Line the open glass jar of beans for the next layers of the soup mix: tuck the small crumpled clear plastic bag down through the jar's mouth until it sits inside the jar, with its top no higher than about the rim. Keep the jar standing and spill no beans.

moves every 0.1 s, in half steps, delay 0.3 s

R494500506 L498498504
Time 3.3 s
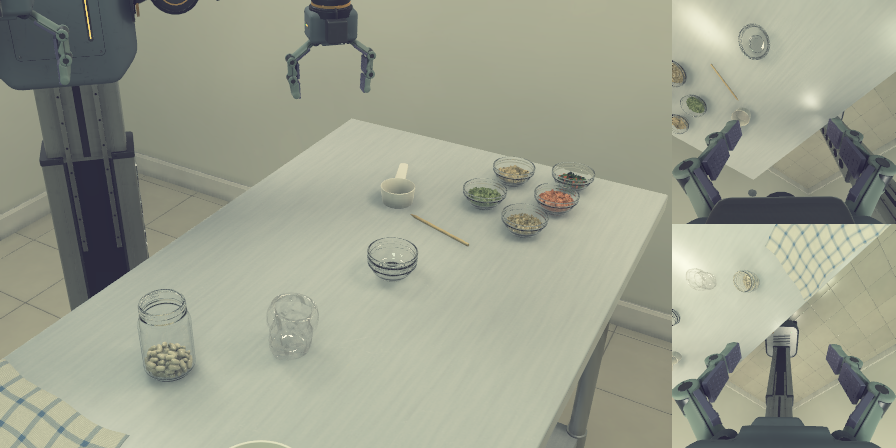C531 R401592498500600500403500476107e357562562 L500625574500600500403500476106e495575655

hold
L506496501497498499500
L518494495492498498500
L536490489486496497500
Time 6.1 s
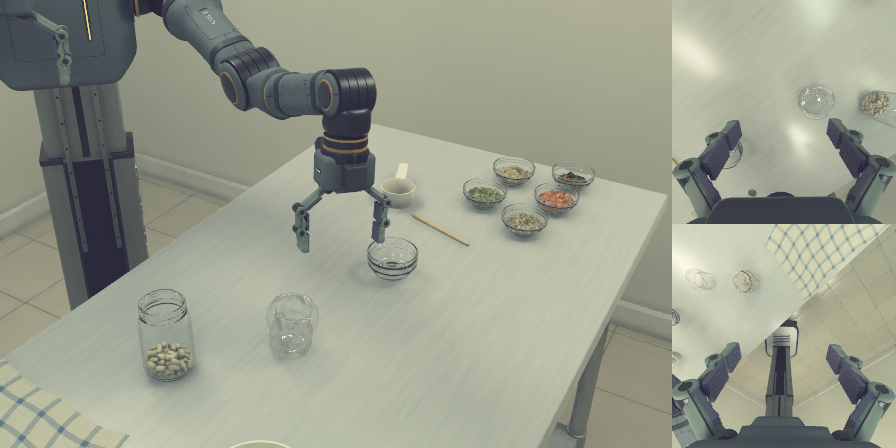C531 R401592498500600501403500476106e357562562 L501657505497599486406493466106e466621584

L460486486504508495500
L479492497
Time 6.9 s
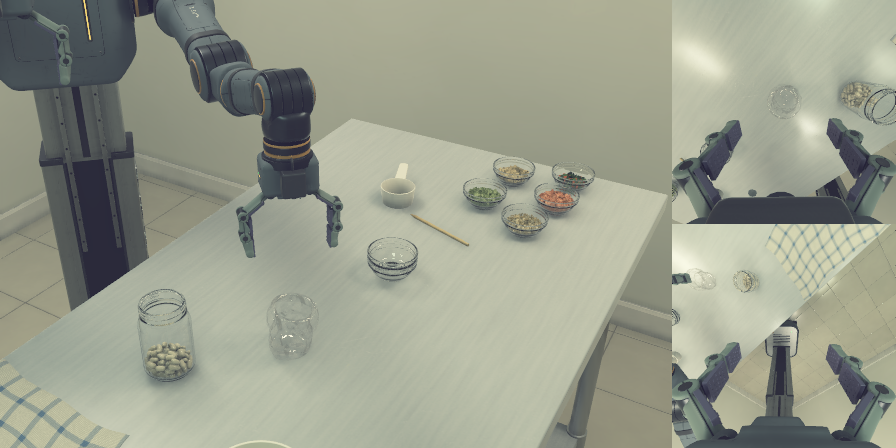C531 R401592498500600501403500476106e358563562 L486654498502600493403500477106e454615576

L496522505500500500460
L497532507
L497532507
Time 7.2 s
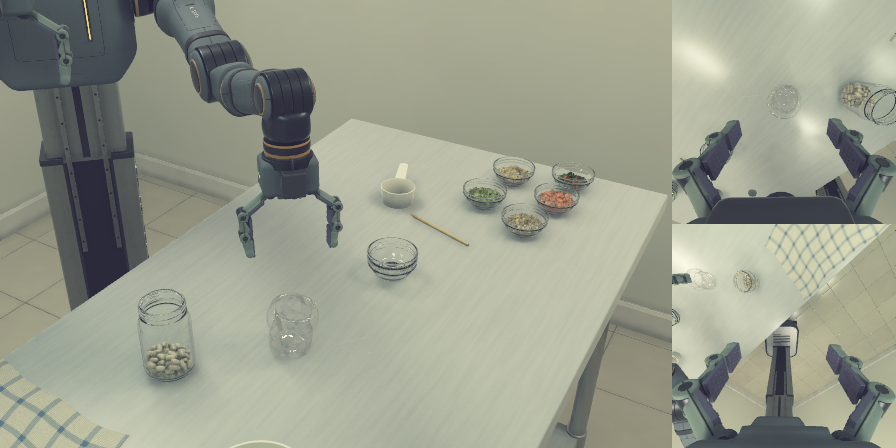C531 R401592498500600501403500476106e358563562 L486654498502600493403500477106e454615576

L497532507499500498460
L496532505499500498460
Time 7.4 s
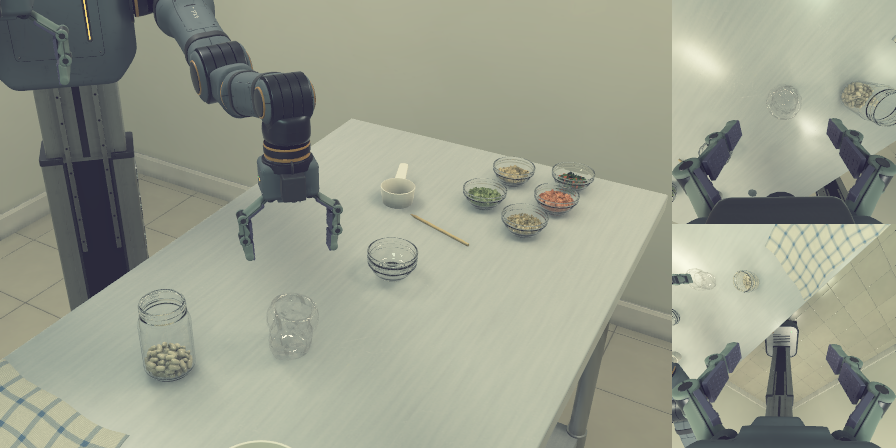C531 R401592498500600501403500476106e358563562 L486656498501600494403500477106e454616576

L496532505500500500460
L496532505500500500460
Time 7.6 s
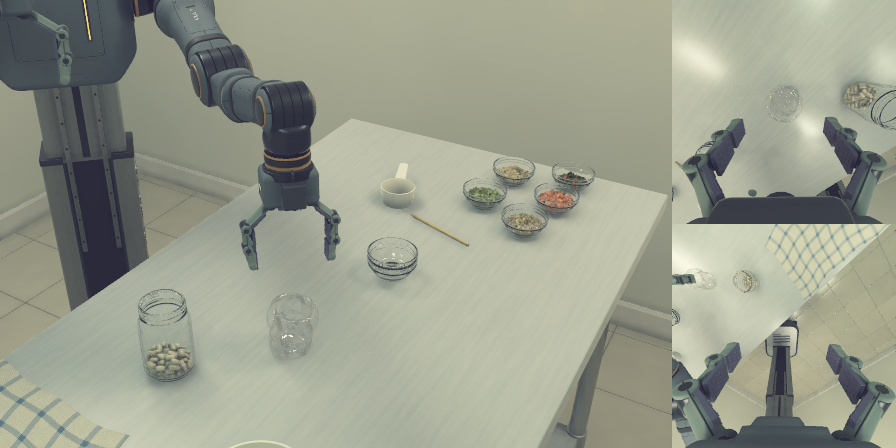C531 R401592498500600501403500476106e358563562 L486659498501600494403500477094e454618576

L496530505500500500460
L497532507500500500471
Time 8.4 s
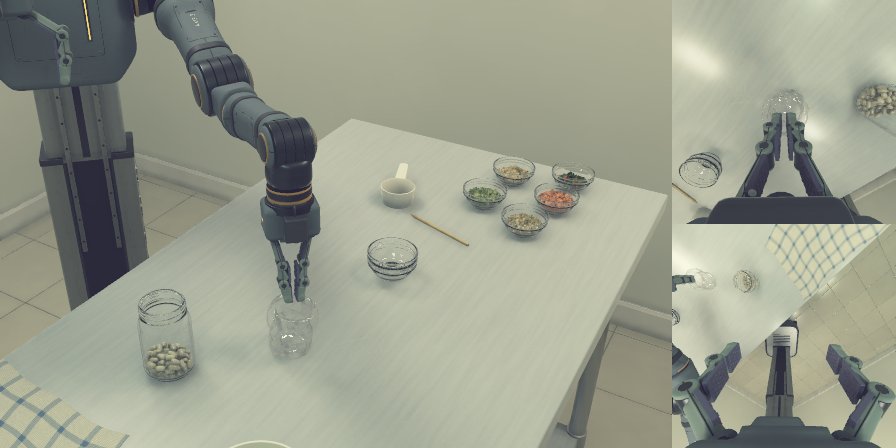C531 R401592498500600501403500476106e358563562 L486673499501600494403500477005e454622578

L496522505
hold
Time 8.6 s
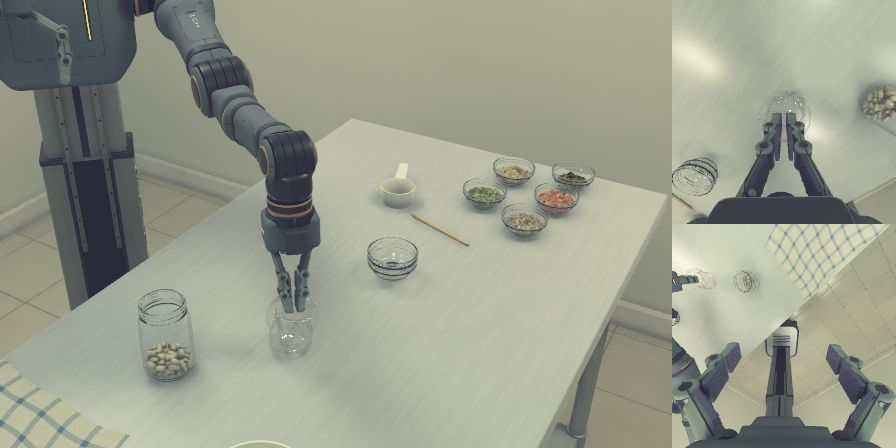C531 R401592498500600501403500476106e358563562 L486677499501600494403500477005e454623578

hold
hold
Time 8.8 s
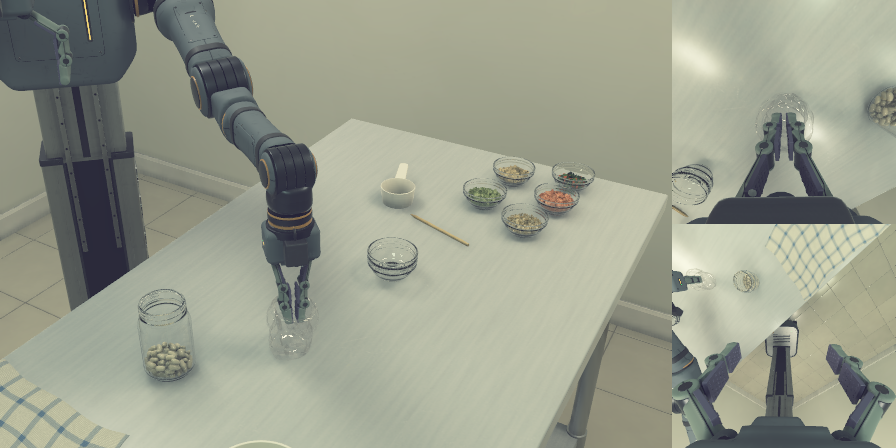C531 R401592498500600501403500476106e358563562 L486682499501600494403500477005e454623578

hold
hold
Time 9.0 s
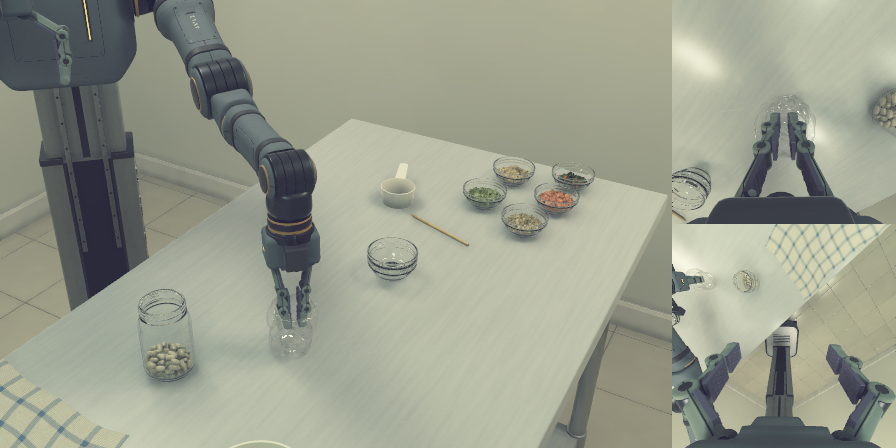C531 R401592498500600501403500476106e358563562 L486683499502600494403500477021e453623578

hold
hold
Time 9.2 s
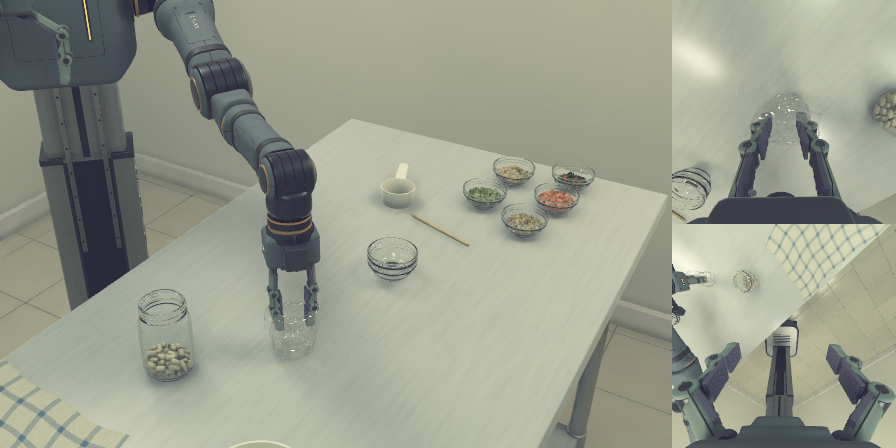C531 R401592498500600501403500476107e358563562 L486683499502600494403500477037e453623578

hold
hold
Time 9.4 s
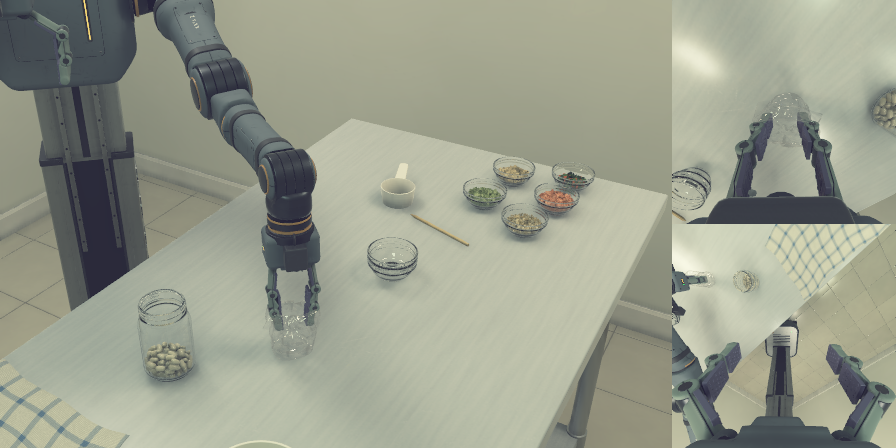C531 R401592498500600501403500476106e358563562 L486683499502600494403500477037e453623578

L496476505
L496454505501500502500
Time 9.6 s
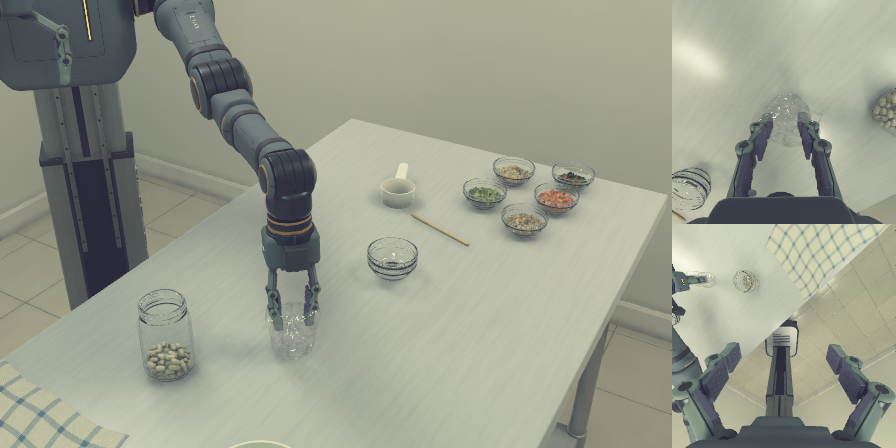C531 R401592498500600501403500476106e358563562 L486683499502600494403500477037e453623578

L493424504503500501500
L488406503506500501500
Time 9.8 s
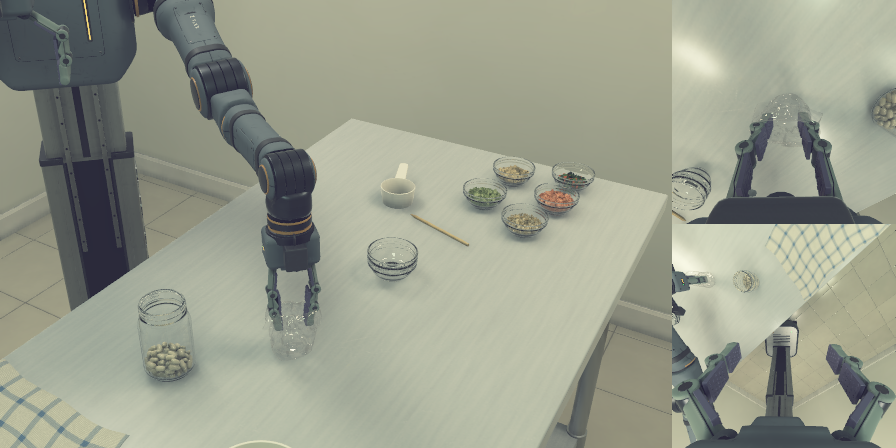C531 R401592498500600501403500476106e358563562 L486682499502600494403500477037e453623578

L473394499506500501500
L452394496507500503500
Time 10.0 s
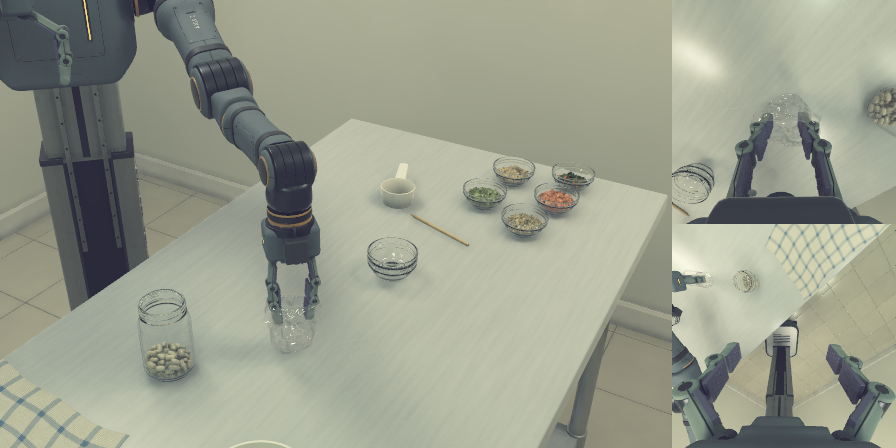C531 R401592498500600501403500476106e358563562 L486678498501600494403500477037e454623578

L429406490507500503500
L411420484506500501500
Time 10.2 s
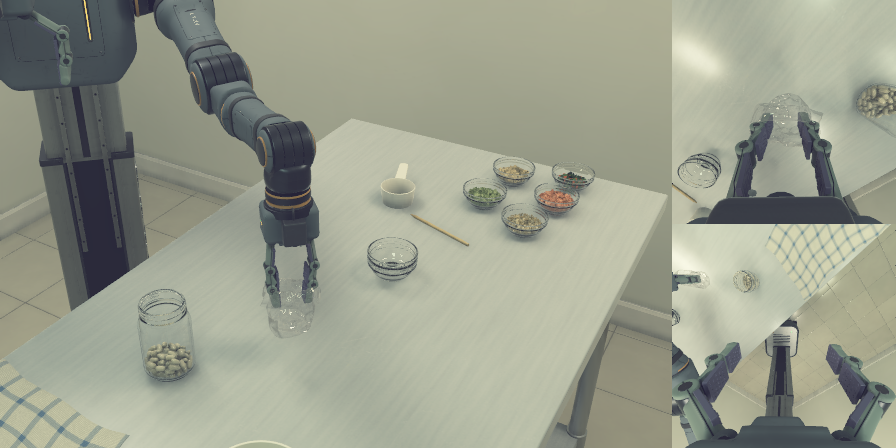C531 R401592498500600501403500476106e358563562 L486670498501600496403500477037e454621577

L400436482
L391450480503500501500
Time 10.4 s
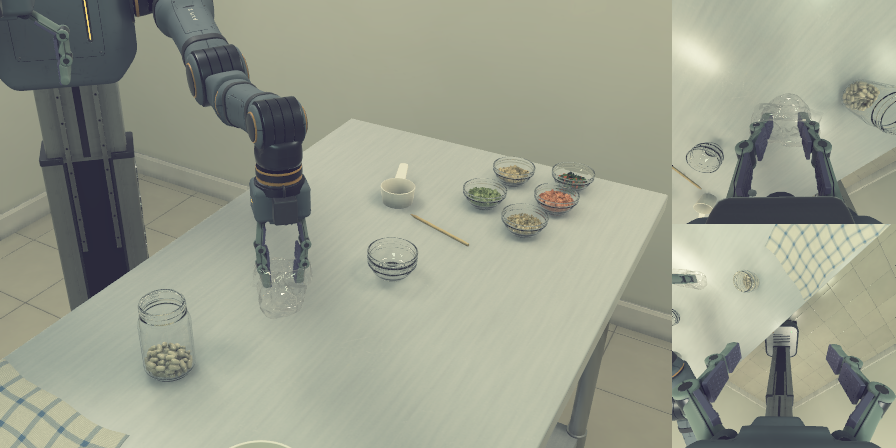C531 R401592498500600501403500476106e358563562 L481660497500600497403500477037e453617575

L386466479
L386480479
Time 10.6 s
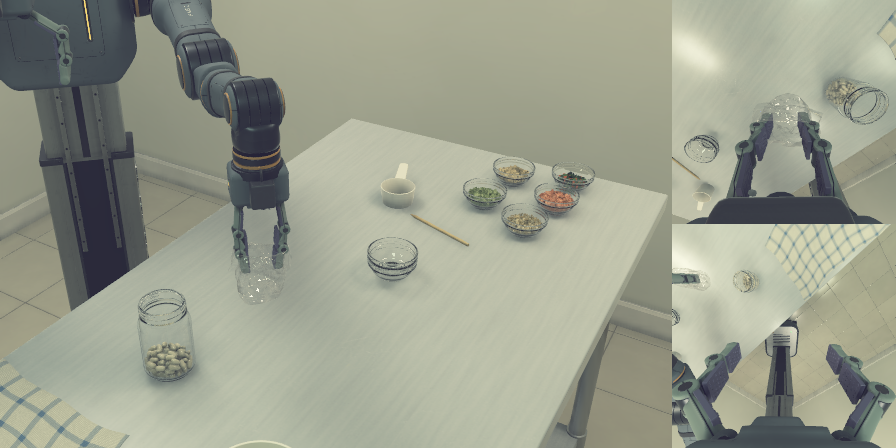C531 R401592498500600501403500476106e358563562 L471652495500600499403500477037e447612572

L391490480
L404494484
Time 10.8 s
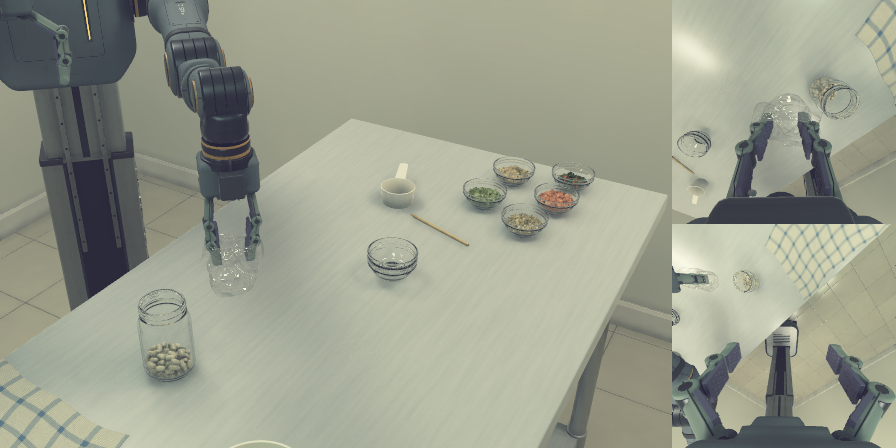C531 R401592498500600501403500476106e358563562 L461649492500600500403500477037e442610570

L426496489
L449498495
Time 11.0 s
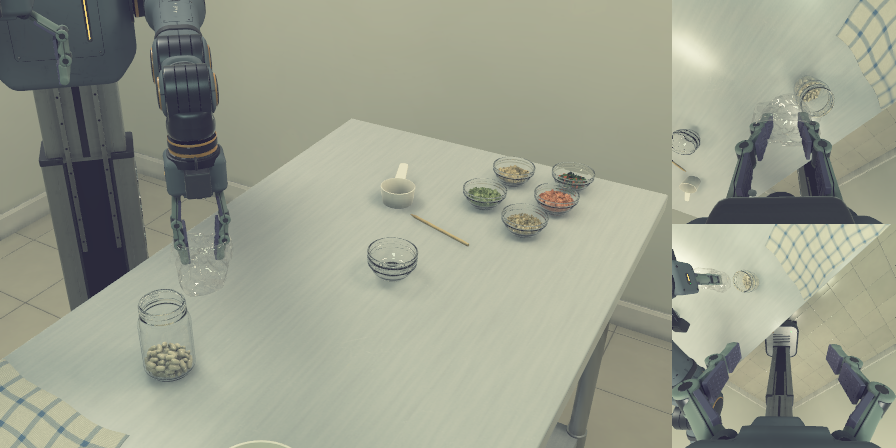C531 R401592498500600501403500476106e358563562 L451648490500600500403500477037e437609569

L474498500
hold
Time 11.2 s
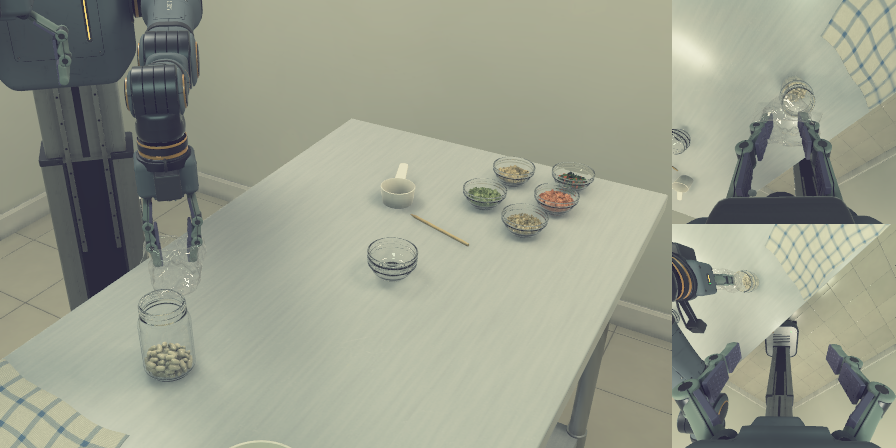C531 R400592498500600501403500476106e358563562 L444648488500600500403500477037e433607568

hold
hold
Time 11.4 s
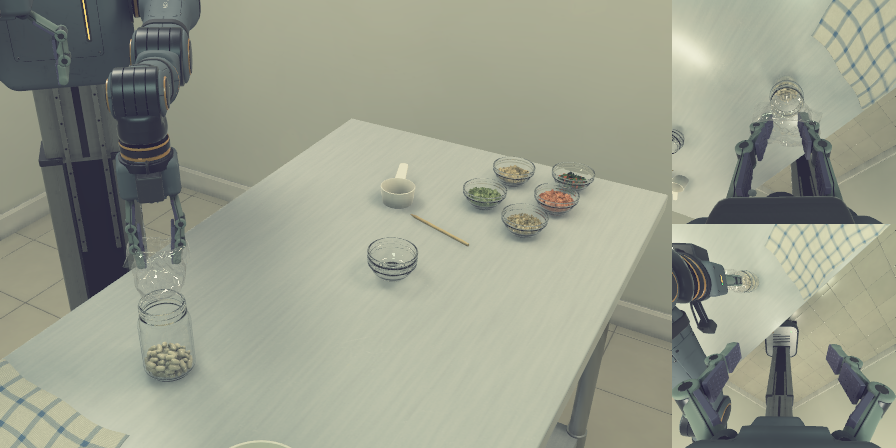C531 R400592498500600501403500476106e358563562 L441648488500600500403500477037e432606568

hold
L497518507
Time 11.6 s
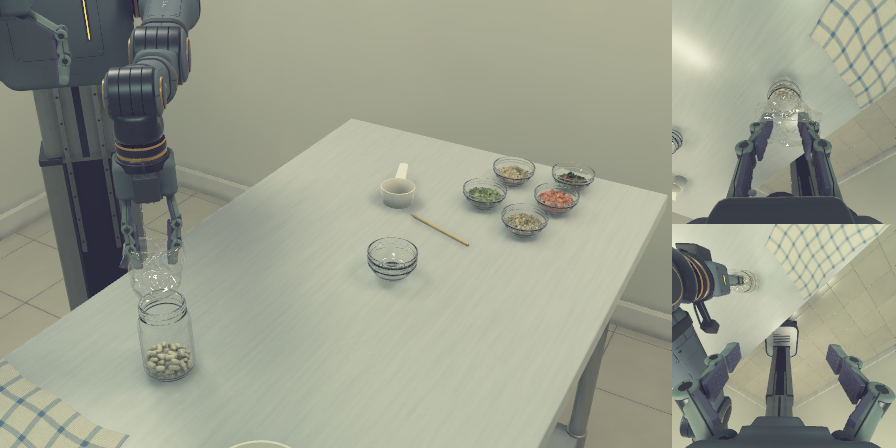C531 R401592498500600501403500476106e358563562 L440648488500600500403500477037e432606568

L497538507
L497556507
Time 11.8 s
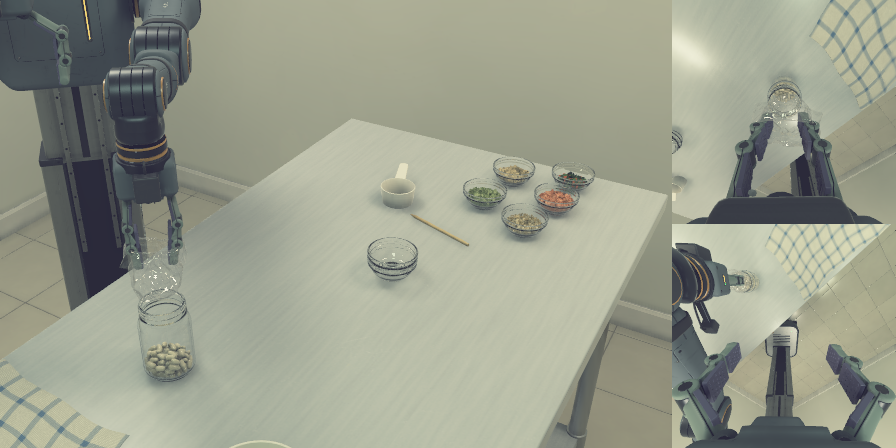C531 R401592498500600501403500476106e358563562 L441648488500600500403500477037e432606568

L497558507
L497558507
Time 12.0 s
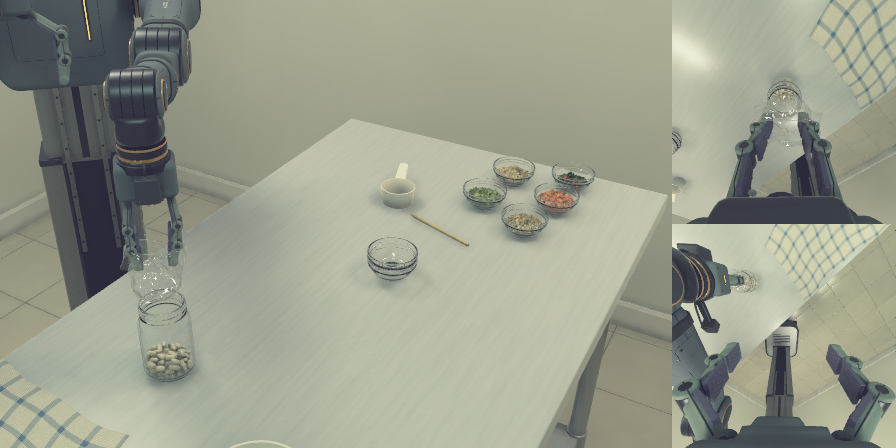C531 R401592498500600501403500476107e358563562 L440651488500600500403500477037e432607568

L497552507
L497534507
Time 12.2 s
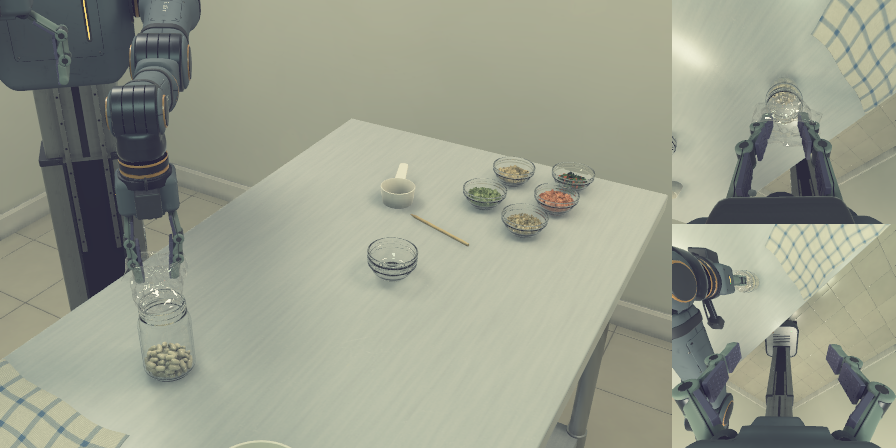C531 R401592498500600501403500476106e358563562 L440655487500600500403500477037e432609568

L497516507499500498490
L499502506499500498490
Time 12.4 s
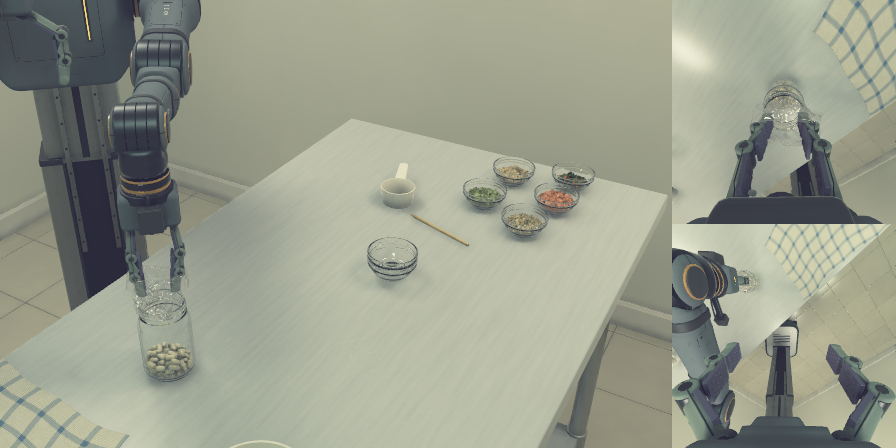C531 R401592498500600501403500476106e358563562 L440661488500600500403500477037e431611569

L499500506500500500490
L497500507500500500490
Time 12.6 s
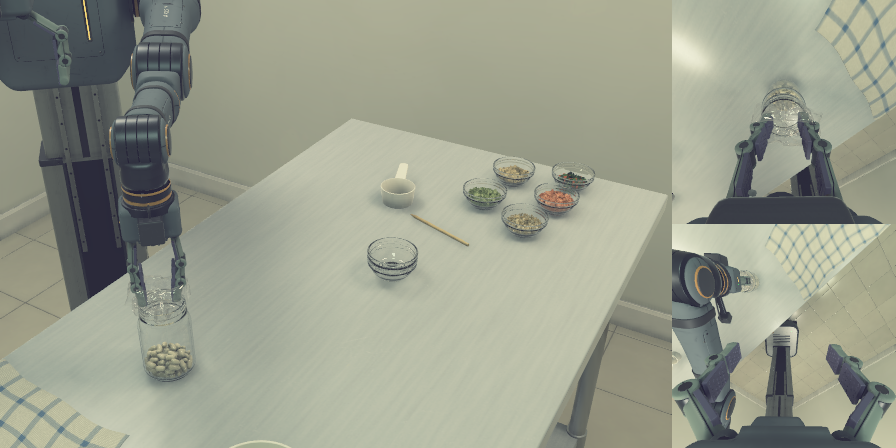C531 R401592498500600501403500476107e358563562 L440664487500600500403500477037e431613569

L498500508500500500490
L498500508
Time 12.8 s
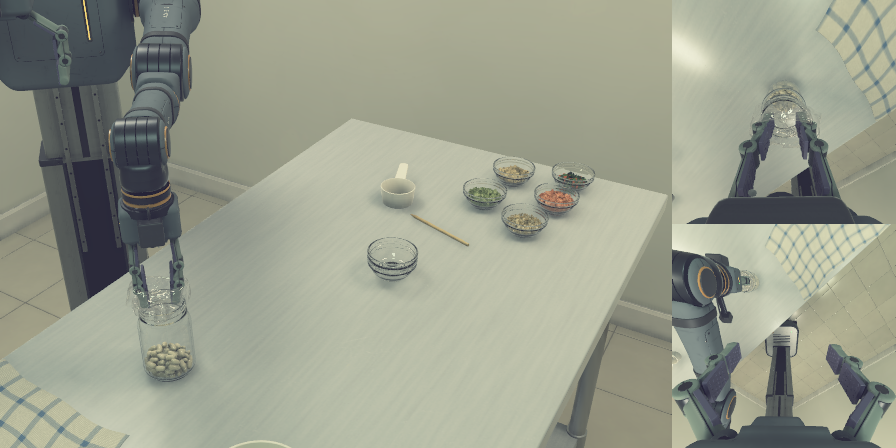C531 R401592498500600501403500476107e358563562 L440664487500600500403500477028e431613569

L498502508497500499500
L498510508
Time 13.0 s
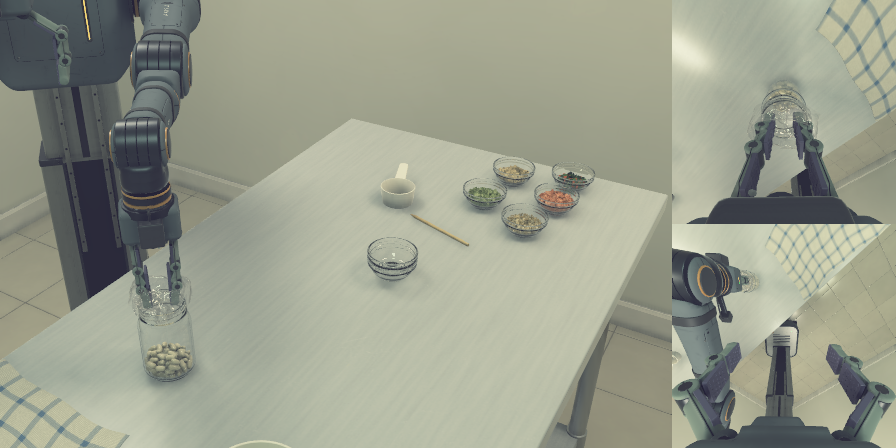C531 R401592498500600501403500476107e358563562 L440665487500600500403500477019e431612569

L498516508497500499500
L497522507497500499500
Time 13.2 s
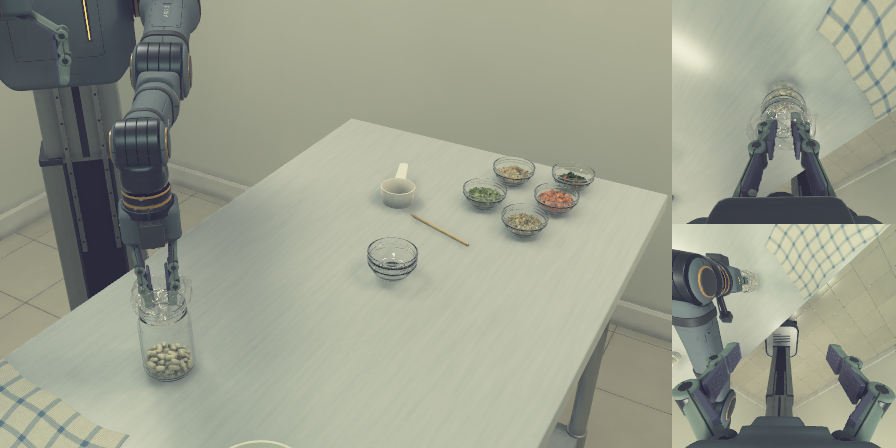C531 R401592498500600501403500476106e358563562 L440665487500600500403500477018e431612569

L499526506497500499503
L498526504497500499503
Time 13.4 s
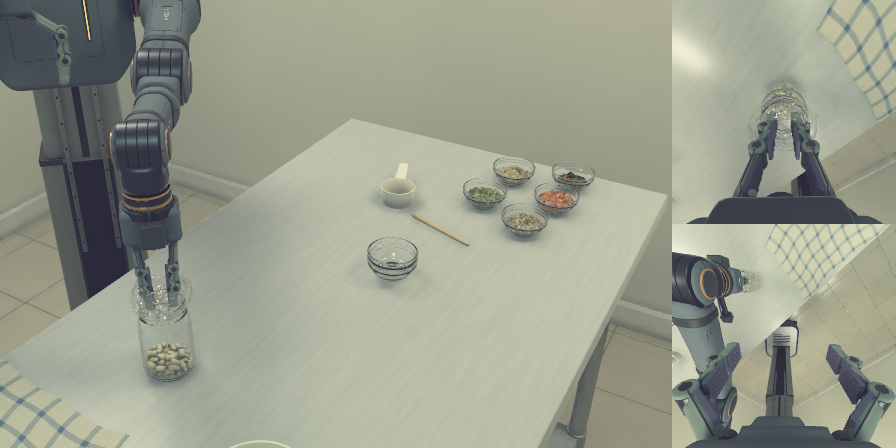C531 R401592498500600501403500476107e358563562 L440666488500600499403500477018e431615570

L499526506497500499500
L499524506
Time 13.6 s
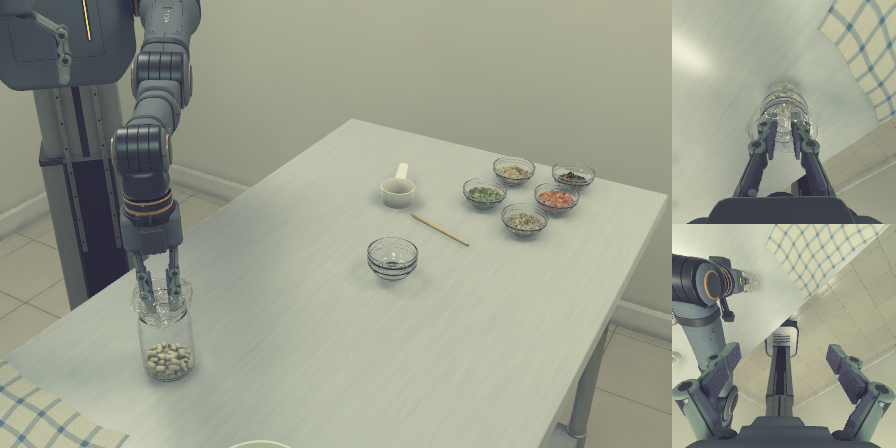C531 R401592498500600501403500476107e358563562 L440668488500600498403500477018e431617570

L499526506
L499526506
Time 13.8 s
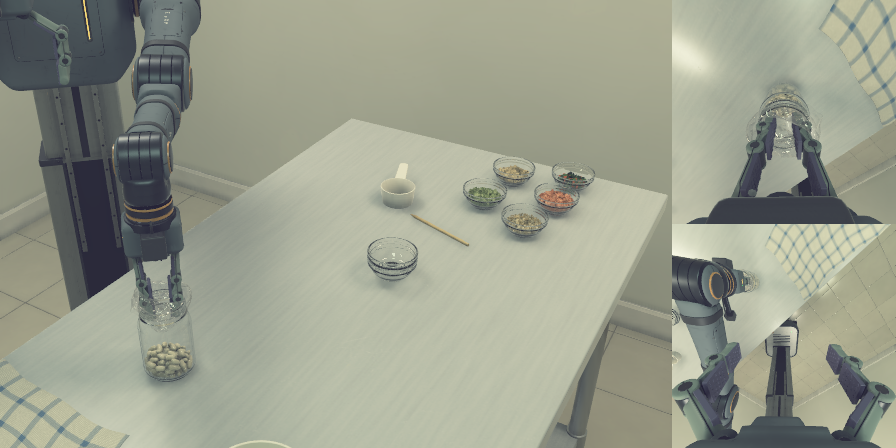C531 R401592498500600501403500476106e358563562 L440671488500600498403500477021e431618570

L499528506
L498526504
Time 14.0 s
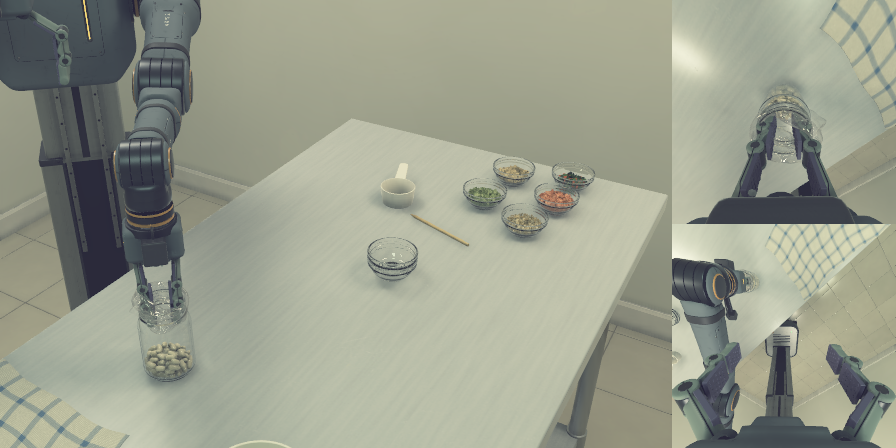C531 R401592498500600501403500476106e358563562 L440673488501600497403500477020e431620571

L499524506
L497518507
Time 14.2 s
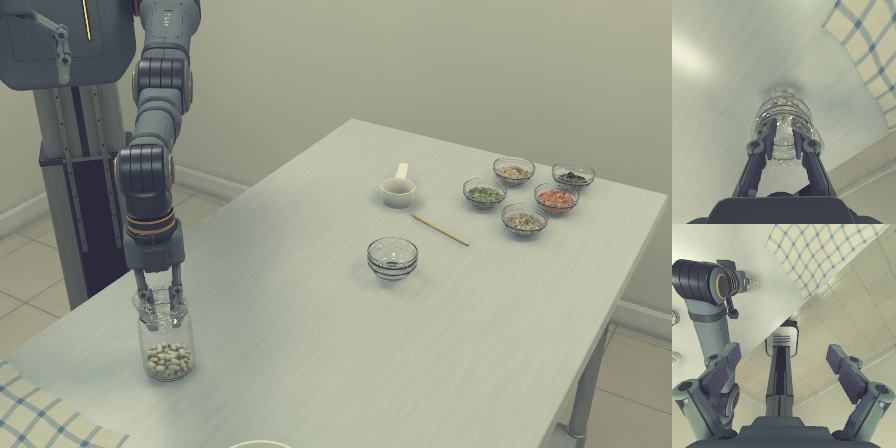C531 R400592498500600500403500476107e358563562 L440676488501600497403500477020e431620571

L497512507499500498490
L497508507499500498490
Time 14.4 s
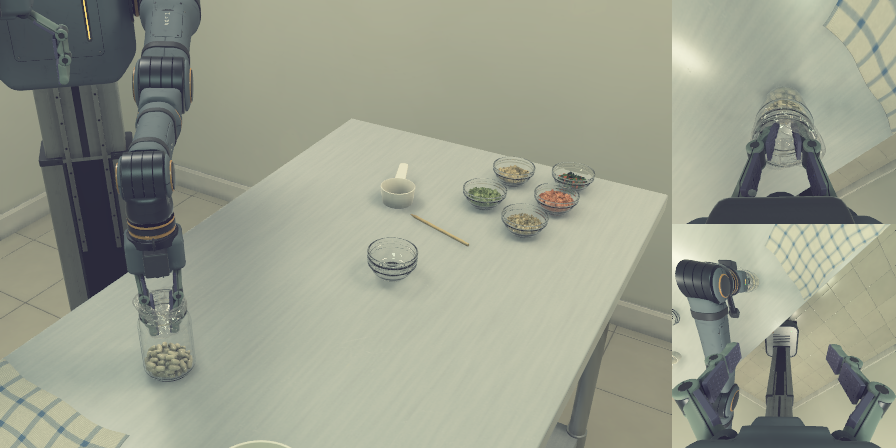C531 R401592498500600500403500476106e358563562 L440678487500600497403500477019e431619571

L500506507500500500490
L499500506
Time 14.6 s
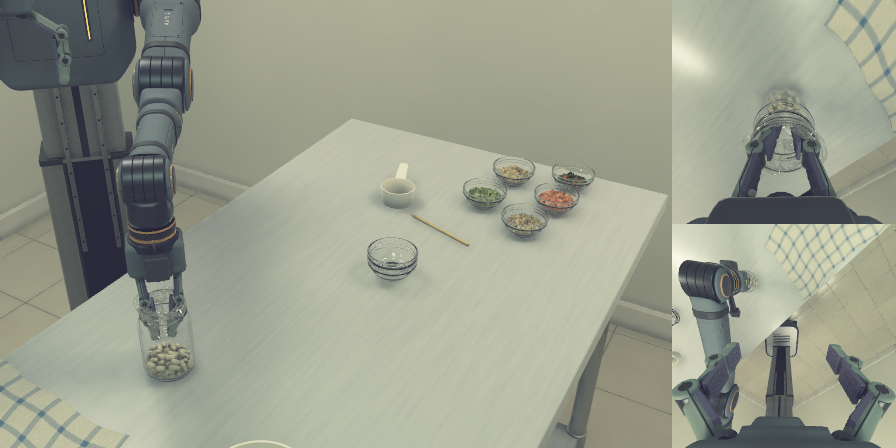C531 R400592498500600501403500476106e358563562 L440679487500600497403500477018e431620571

hold
hold
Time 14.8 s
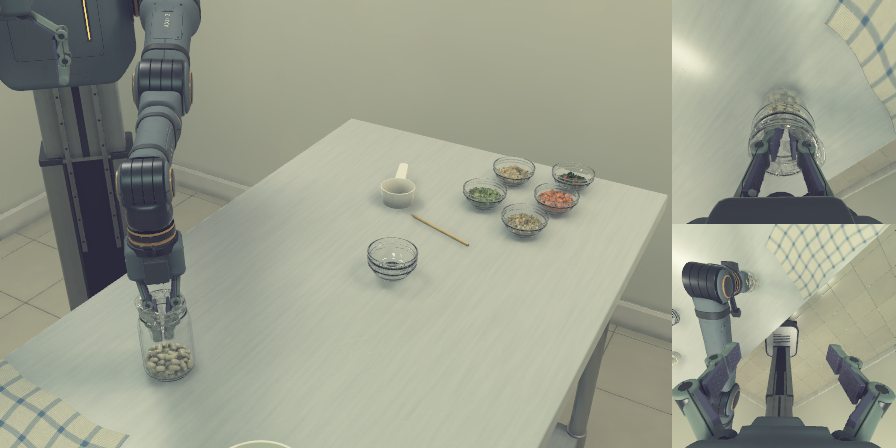C531 R400592498500600501403500476106e358563562 L440680487501600497403500477009e431620571

hold
L498496508
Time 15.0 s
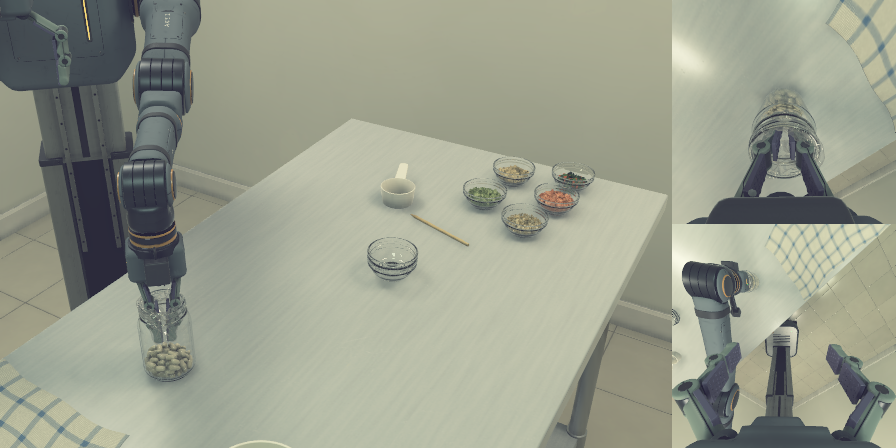C531 R401592498500600501403500476107e358563562 L440680487500600497403500477009e431620571

hold
hold
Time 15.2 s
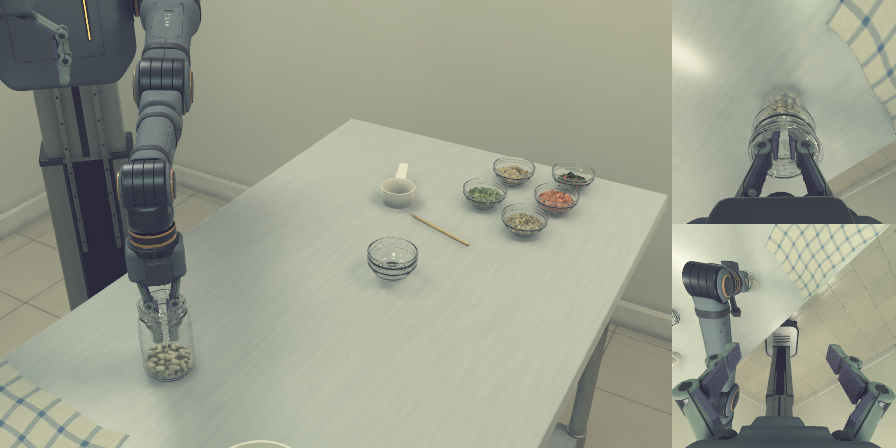C531 R401592498500600501403500476107e358563562 L440680487500600497403500477009e431620571

hold
hold
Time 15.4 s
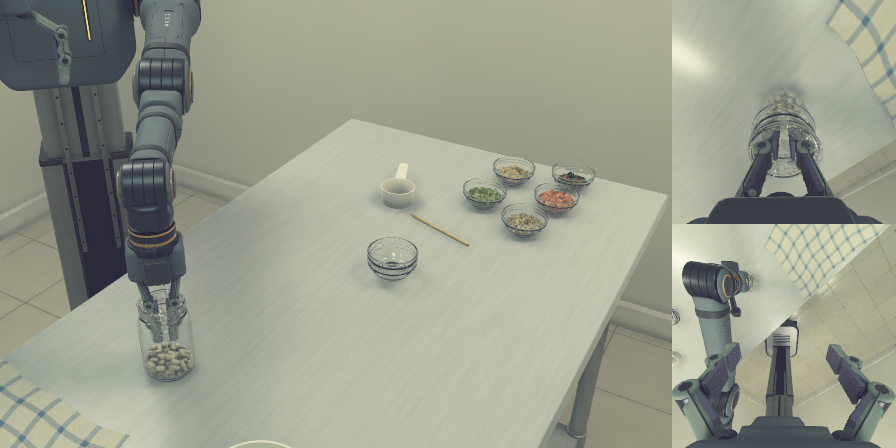C531 R401592498500600501403500476106e358563562 L440680487500600497403500477009e431620571

L498486508
L497476509499502498500
L496466512
L496464512499502498503
